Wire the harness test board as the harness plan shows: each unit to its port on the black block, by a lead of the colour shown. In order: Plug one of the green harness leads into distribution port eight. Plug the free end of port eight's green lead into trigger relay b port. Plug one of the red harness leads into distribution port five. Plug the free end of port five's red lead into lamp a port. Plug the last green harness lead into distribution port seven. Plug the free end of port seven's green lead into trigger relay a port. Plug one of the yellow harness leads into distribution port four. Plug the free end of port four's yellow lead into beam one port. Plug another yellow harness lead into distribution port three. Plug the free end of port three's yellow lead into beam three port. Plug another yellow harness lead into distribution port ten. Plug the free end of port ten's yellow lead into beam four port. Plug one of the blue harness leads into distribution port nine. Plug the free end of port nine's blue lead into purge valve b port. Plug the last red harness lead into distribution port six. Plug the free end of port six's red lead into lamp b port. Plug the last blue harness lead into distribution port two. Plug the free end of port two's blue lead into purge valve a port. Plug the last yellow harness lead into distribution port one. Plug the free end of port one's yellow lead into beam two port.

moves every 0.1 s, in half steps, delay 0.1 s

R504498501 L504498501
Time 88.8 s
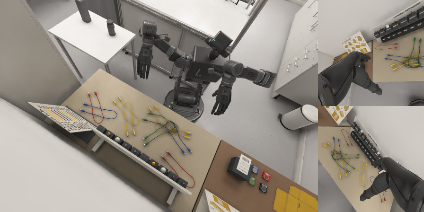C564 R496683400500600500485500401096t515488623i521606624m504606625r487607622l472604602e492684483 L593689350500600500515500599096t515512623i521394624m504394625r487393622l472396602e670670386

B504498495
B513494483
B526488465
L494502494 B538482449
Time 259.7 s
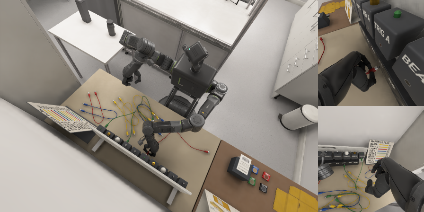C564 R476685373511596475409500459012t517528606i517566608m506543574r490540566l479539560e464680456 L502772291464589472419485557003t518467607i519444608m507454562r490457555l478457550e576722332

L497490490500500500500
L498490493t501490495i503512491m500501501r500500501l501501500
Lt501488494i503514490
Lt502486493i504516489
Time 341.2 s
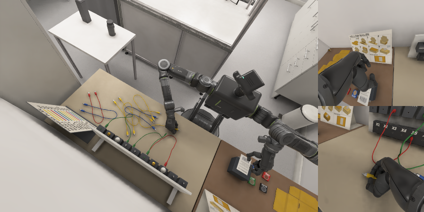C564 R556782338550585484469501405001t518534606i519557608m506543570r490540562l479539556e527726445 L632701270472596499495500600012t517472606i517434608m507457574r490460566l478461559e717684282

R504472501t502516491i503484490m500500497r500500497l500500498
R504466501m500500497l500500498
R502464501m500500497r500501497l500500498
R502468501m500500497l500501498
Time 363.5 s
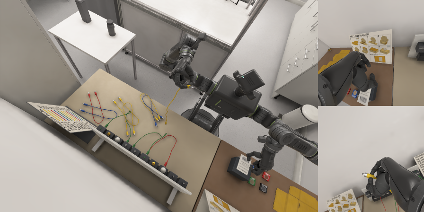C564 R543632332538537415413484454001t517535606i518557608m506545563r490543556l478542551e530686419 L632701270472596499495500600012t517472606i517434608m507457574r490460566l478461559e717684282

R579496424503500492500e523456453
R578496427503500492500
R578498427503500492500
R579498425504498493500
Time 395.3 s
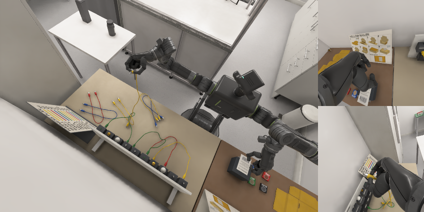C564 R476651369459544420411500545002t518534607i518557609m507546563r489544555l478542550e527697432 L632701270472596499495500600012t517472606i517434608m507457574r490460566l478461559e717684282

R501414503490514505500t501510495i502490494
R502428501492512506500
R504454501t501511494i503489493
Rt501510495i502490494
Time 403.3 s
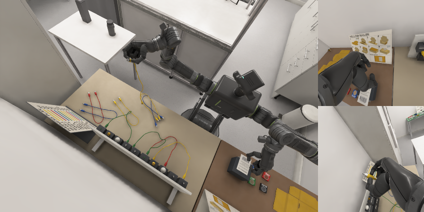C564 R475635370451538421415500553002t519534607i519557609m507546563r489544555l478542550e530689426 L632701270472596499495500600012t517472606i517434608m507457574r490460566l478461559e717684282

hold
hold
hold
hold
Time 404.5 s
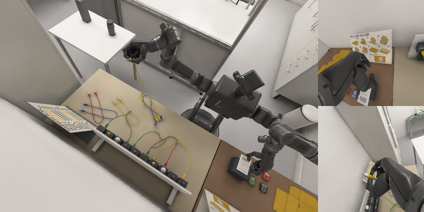C564 R475635370451538421415500553002t519534607i519557609m507546563r489544555l478542550e530689426 L632701270472596499495500600012t517472606i517434608m507457574r490460566l478461559e717684282

hold
hold
hold
hold
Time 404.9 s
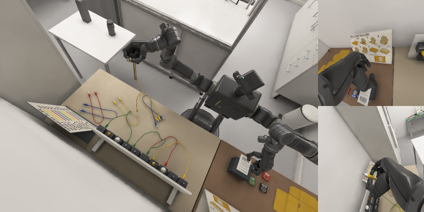C564 R475635370451538421415500553002t519534607i519557609m507546563r489544555l478542550e530689426 L632701270472596499495500600012t517472606i517434608m507457574r490460566l478461559e717684282

hold
hold
hold
hold
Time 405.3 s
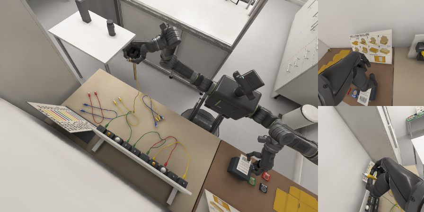C564 R475635370451538421415500553002t519534607i519557609m507546563r489544555l478542550e530689426 L632701270472596499495500600012t517472606i517434608m507457574r490460566l478461559e717684282

hold
hold
hold
hold
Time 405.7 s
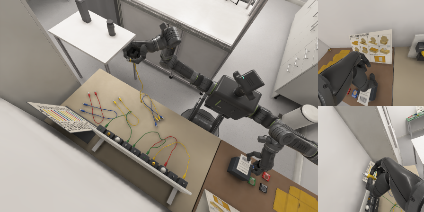C564 R475635370451538421415500553002t519534607i519557609m507546563r489544555l478542550e530689426 L632701270472596499495500600012t517472606i517434608m507457574r490460566l478461559e717684282

hold
hold
hold
hold
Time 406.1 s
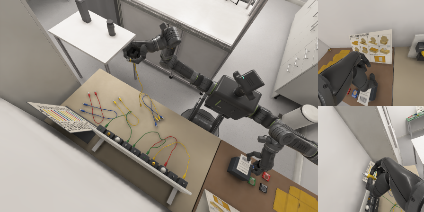C564 R475635370451538421415500553002t519534607i519557609m507546563r489544555l478542550e530689426 L632701270472596499495500600012t517472606i517434608m507457574r490460566l478461559e717684282

hold
hold
hold
hold
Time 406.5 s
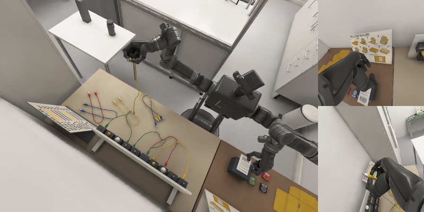C564 R475635370451538421415500553002t519534607i519557609m507546563r489544555l478542550e530689426 L632701270472596499495500600012t517472606i517434608m507457574r490460566l478461559e717684282

hold
hold
hold
hold
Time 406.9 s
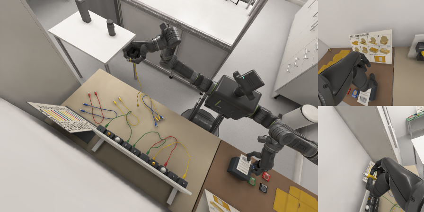C564 R475635370451538421415500553002t519534607i519557609m507546563r489544555l478542550e530689426 L632701270472596499495500600012t517472606i517434608m507457574r490460566l478461559e717684282

hold
hold
hold
hold
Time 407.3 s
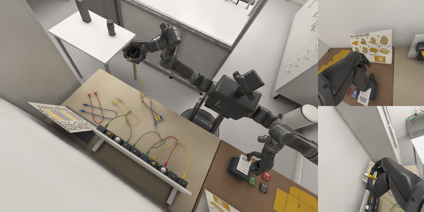C564 R475635370451538421415500553002t519534607i519557609m507546563r489544555l478542550e530689426 L632701270472596499495500600012t517472606i517434608m507457574r490460566l478461559e717684282

hold
hold
hold
hold
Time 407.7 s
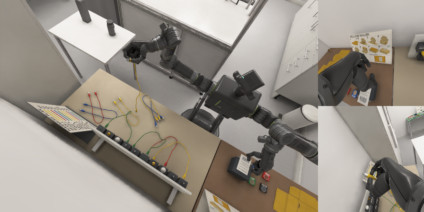C564 R475635370451538421415500553002t519534607i519557609m507546563r489544555l478542550e530689426 L632701270472596499495500600012t517472606i517434608m507457574r490460566l478461559e717684282

hold
hold
hold
hold
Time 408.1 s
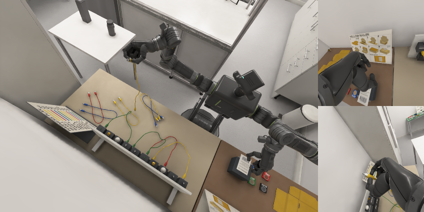C564 R475635370451538421415500553002t519534607i519557609m507546563r489544555l478542550e530689426 L632701270472596499495500600012t517472606i517434608m507457574r490460566l478461559e717684282

hold
hold
hold
hold
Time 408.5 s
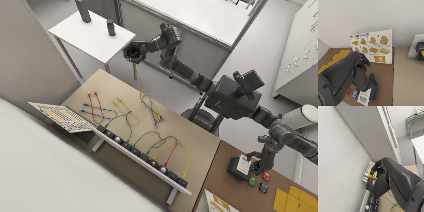C564 R475635370451538421415500553002t519534607i519557609m507546563r489544555l478542550e530689426 L632701270472596499495500600012t517472606i517434608m507457574r490460566l478461559e717684282

hold
hold
hold
hold
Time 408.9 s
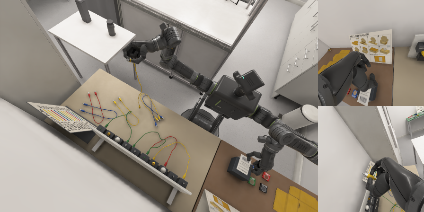C564 R475635370451538421415500553002t519534607i519557609m507546563r489544555l478542550e530689426 L632701270472596499495500600012t517472606i517434608m507457574r490460566l478461559e717684282

hold
hold
hold
hold
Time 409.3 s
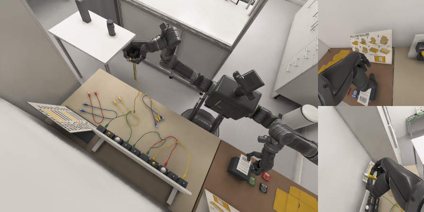C564 R475635370451538421415500553002t519534607i519557609m507546563r489544555l478542550e530689426 L632701270472596499495500600012t517472606i517434608m507457574r490460566l478461559e717684282

hold
hold
hold
hold
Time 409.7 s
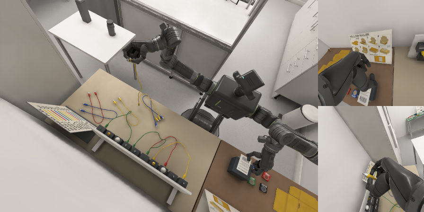C564 R475635370451538421415500553002t519534607i519557609m507546563r489544555l478542550e530689426 L632701270472596499495500600012t517472606i517434608m507457574r490460566l478461559e717684282

hold
hold
hold
hold
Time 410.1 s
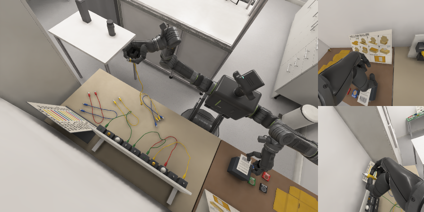C564 R475635370451538421415500553002t519534607i519557609m507546563r489544555l478542550e530689426 L632701270472596499495500600012t517472606i517434608m507457574r490460566l478461559e717684282

hold
hold
hold
Ri501490494
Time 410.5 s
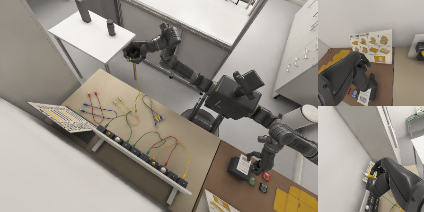C564 R475635370451538421415500553002t519534607i519557609m507546563r489544555l478542550e530689426 L632701270472596499495500600012t517472606i517434608m507457574r490460566l478461559e717684282

hold
hold
hold
hold
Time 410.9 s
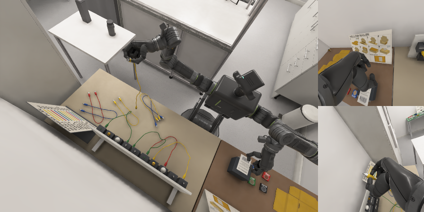C564 R475635370451538421415500553002t519534607i518557609m507546563r489544555l478542550e530689426 L632701270472596499495500600012t517472606i517434608m507457574r490460566l478461559e717684282

hold
hold
hold
hold
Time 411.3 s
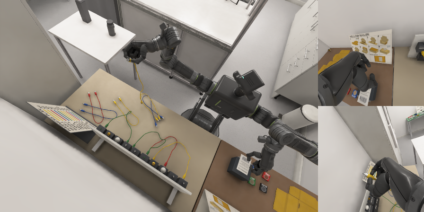C564 R475635370451538421415500553002t519534607i518557609m507546563r489544555l478542550e530689426 L632701270472596499495500600012t517472606i517434608m507457574r490460566l478461559e717684282

hold
hold
hold
hold
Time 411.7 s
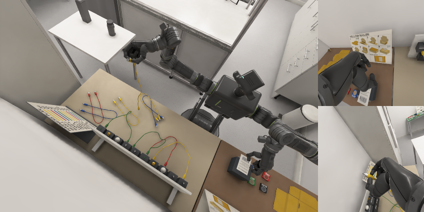C564 R475635370451538421415500553002t519534607i518557609m507546563r489544555l478542550e530689426 L632701270472596499495500600012t517472606i517434608m507457574r490460566l478461559e717684282

hold
hold
hold
hold
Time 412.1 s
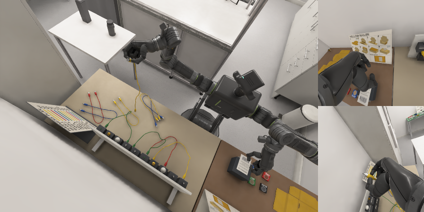C564 R475635370451538421415500553002t519534607i518557609m507546563r489544555l478542550e530689426 L632701270472596499495500600012t517472606i517434608m507457574r490460566l478461559e717684282

hold
hold
hold
hold
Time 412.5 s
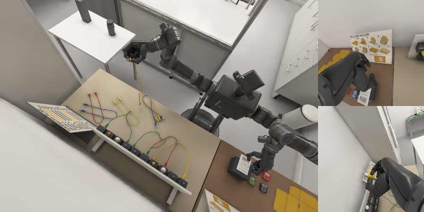C564 R475635370451538421415500553002t519534607i518557609m507546563r489544555l478542550e530689426 L632701270472596499495500600012t517472606i517434608m507457574r490460566l478461559e717684282

hold
hold
hold
hold
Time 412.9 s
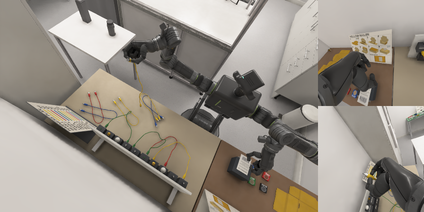C564 R475635370451538421415500553002t519534607i518557609m507546563r489544555l478542550e530689426 L632701270472596499495500600012t517472606i517434608m507457574r490460566l478461559e717684282

hold
hold
hold
hold
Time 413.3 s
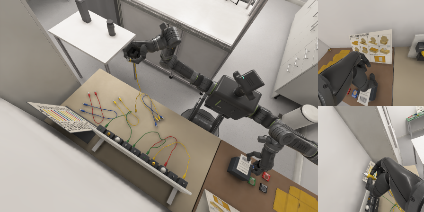C564 R475635370451538421415500553002t519534607i518557609m507546563r489544555l478542550e530689426 L632701270472596499495500600012t517472606i517434608m507457574r490460566l478461559e717684282

hold
hold
hold
hold
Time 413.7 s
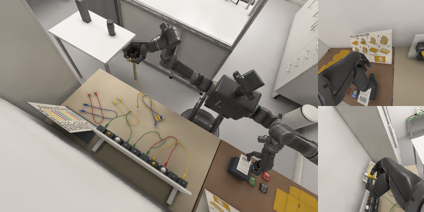C564 R475635370451538421415500553002t519534607i518557609m507546563r489544555l478542550e530689426 L632701270472596499495500600012t517472606i517434608m507457574r490460566l478461559e717684282

hold
hold
hold
hold
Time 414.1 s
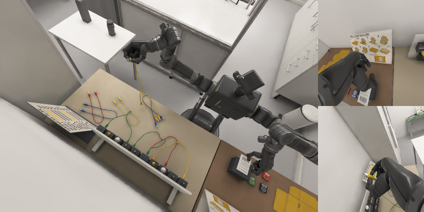C564 R475635370451538421415500553002t519534607i518557609m507546563r489544555l478542550e530689426 L632701270472596499495500600012t517472606i517434608m507457574r490460566l478461559e717684282

hold
hold
Rt501510494i502491495
hold
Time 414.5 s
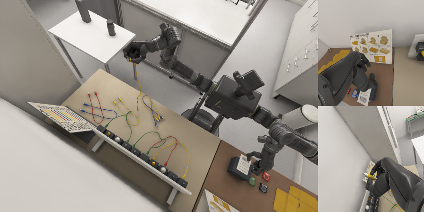C564 R475635370451538421415500553002t519534607i518557609m507546563r489544555l478542550e530689426 L632701270472596499495500600012t517472606i517434608m507457574r490460566l478461559e717684282

hold
hold
hold
hold
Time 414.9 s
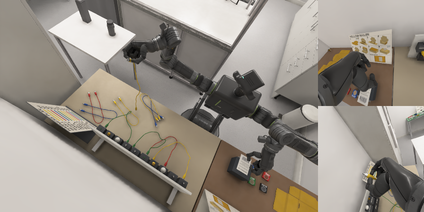C564 R475635370451538421415500553002t519534606i519557609m507546563r489544555l478542550e530689426 L632701270472596499495500600012t517472606i517434608m507457574r490460566l478461559e717684282

hold
hold
hold
hold
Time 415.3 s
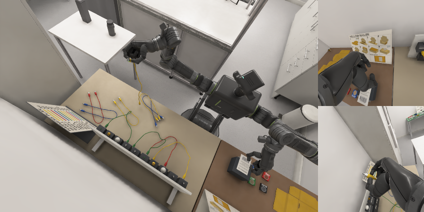C564 R475635370451538421415500553002t519534606i519557609m507546563r489544555l478542550e530689426 L632701270472596499495500600012t517472606i517434608m507457574r490460566l478461559e717684282

hold
hold
hold
hold
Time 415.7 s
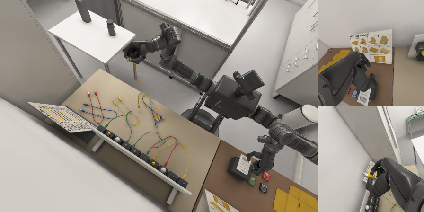C564 R475635370451538421415500553002t519534606i519557609m507546563r489544555l478542550e530689426 L632701270472596499495500600012t517472606i517434608m507457574r490460566l478461559e717684282

hold
hold
hold
hold
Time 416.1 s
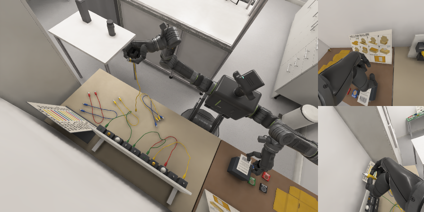C564 R475635370451538421415500553002t519534606i519557609m507546563r489544555l478542550e530689426 L632701270472596499495500600012t517472606i517434608m507457574r490460566l478461559e717684282

hold
hold
hold
hold
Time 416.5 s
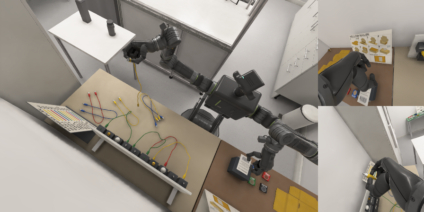C564 R475635370451538421415500553002t519534606i519557609m507546563r489544555l478542550e530689426 L632701270472596499495500600012t517472606i517434608m507457574r490460566l478461559e717684282

hold
hold
hold
hold
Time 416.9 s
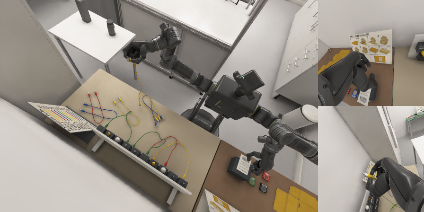C564 R475635370451538421415500553002t519534606i519557609m507546563r489544555l478542550e530689426 L632701270472596499495500600012t517472606i517434608m507457574r490460566l478461559e717684282

hold
hold
hold
hold
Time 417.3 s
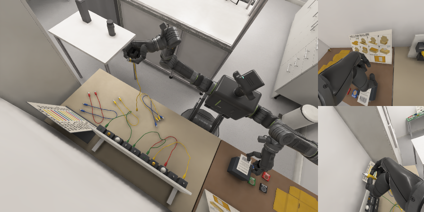C564 R475635370451538421415500553002t519534606i519557609m507546563r489544555l478542550e530689426 L632701270472596499495500600012t517472606i517434608m507457574r490460566l478461559e717684282

hold
hold
hold
hold
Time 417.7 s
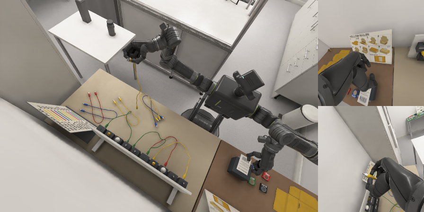C564 R475635370451538421415500553002t519534606i519557609m507546563r489544555l478542550e530689426 L632701270472596499495500600012t517472606i517434608m507457574r490460566l478461559e717684282

hold
hold
Rt500510495
hold
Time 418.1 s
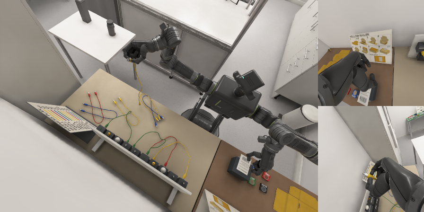C564 R475635370451538421415500553002t519534606i519557609m507546563r489544555l478542550e530689426 L632701270472596499495500600012t517472606i517434608m507457574r490460566l478461559e717684282

hold
hold
hold
hold
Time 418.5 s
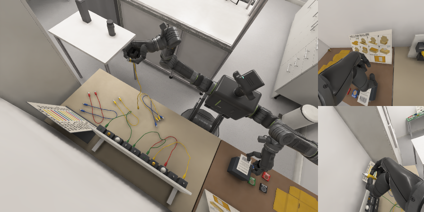C564 R475635370451538421415500553002t519534606i519557609m507546563r489544555l478542550e530689426 L632701270472596499495500600012t517472606i517434608m507457574r490460566l478461559e717684282

hold
hold
hold
hold
